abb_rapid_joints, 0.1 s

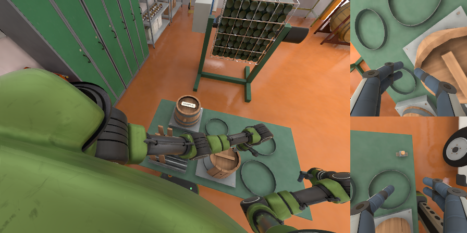R joints 43 13 99 14 -92 120, 427 -576 264, -23 -26 -94, -93 -24 30, 59, tips 0 -39 145, 12 37 146, -12 37 146. L joints -47 40 50 9 -112 22, 498 -230 222, 26 -13 -96, -86 43 -29, 22, tips 0 20 145, 12 -19 146, -12 -20 147. Torso joints 784. Base. Camera 93 29 1004, 44 26 -86, 50 -87 0
T_ROB_R: MoveAbsJ [43.1,13.3,99.3,14.4,-91.9,120.1], vmax, fine, tool0;
T_ROB_R: g_MoveTo 58.8;
T_ROB_R: Set_thumb [0.0,-38.7,145.1];
T_ROB_R: Set_index [11.5,37.2,146.4];
T_ROB_R: Set_middle [-11.5,37.2,146.4];
T_ROB_L: MoveAbsJ [-47.0,40.2,50.0,8.7,-111.7,21.8], vmax, fine, tool0;
T_ROB_L: g_MoveTo 22.2;
T_ROB_L: Set_thumb [0.0,20.0,145.2];
T_ROB_L: Set_index [11.5,-19.0,146.2];
T_ROB_L: Set_middle [-11.5,-19.6,146.8];
Set_torso [783.9];
Set_base [0.0,0.0,0.0];

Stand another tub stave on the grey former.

T_ROB_R: MoveAbsJ [43.1,13.3,99.4,14.4,-92.0,120.2], vmax, fine, tool0;
T_ROB_R: g_MoveTo 59.3;
T_ROB_R: Set_thumb [0.0,-38.6,144.9];
T_ROB_R: Set_index [11.5,37.5,146.4];
T_ROB_R: Set_middle [-11.5,37.5,146.4];
T_ROB_L: MoveAbsJ [-43.6,30.9,69.0,14.6,-112.0,39.6], vmax, fine, tool0;
T_ROB_L: g_MoveTo 23.0;
T_ROB_L: Set_thumb [0.0,20.2,145.4];
T_ROB_L: Set_index [11.5,-19.6,146.3];
T_ROB_L: Set_middle [-11.5,-20.2,147.0];
Set_base [-0.1,-0.1,0.0];
